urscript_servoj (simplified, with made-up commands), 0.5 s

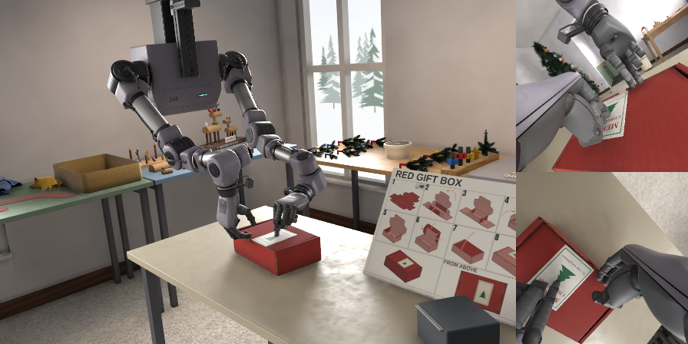R joints 35 -14 63 -1 -103 92, 562 -85 857, -14 73 -67, 2 -68 -74, 20, tips 15 29 124, 22 65 125, 5 64 125, -11 40 66, -27 38 59. L joints 40 -9 44 60 -64 -85, 628 -27 842, 16 -48 -86, -28 82 -50, 0, tips 20 -43 80, 20 -44 123, 5 -43 75, -11 -40 66, -27 -37 60. Torso joints 494. Base. Camera 1779 -820 1366, -82 53 -23, 56 83 -9
right: servoj([0.6093, -0.2490, 1.0996, -0.0164, -1.7973, 1.6110])
right: rq_move(201)
right: set_thumb([0.015, 0.029, 0.124])
right: set_index([0.022, 0.065, 0.125])
right: set_middle([0.005, 0.064, 0.125])
right: set_ring([-0.011, 0.040, 0.066])
right: set_little([-0.027, 0.038, 0.059])
left: servoj([0.6934, -0.1580, 0.7744, 1.0538, -1.1257, -1.4861])
left: rq_move(255)
left: set_thumb([0.020, -0.043, 0.080])
left: set_index([0.020, -0.044, 0.123])
left: set_middle([0.005, -0.043, 0.075])
left: set_ring([-0.011, -0.040, 0.066])
left: set_little([-0.027, -0.037, 0.060])
set_torso([0.494])
set_base([0.000, 0.000, 0.0000])

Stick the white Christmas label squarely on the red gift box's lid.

right: servoj([0.6010, -0.2470, 1.1011, -0.0089, -1.7883, 1.6086])
right: rq_move(177)
right: set_middle([0.005, 0.081, 0.129])
right: set_ring([-0.012, 0.040, 0.066])
left: servoj([0.6744, -0.1908, 0.8334, 1.0022, -1.1281, -1.4342])
left: set_thumb([0.021, -0.044, 0.080])
left: set_index([0.021, -0.046, 0.124])
left: set_ring([-0.011, -0.040, 0.067])
set_base([0.000, 0.000, 0.0001])
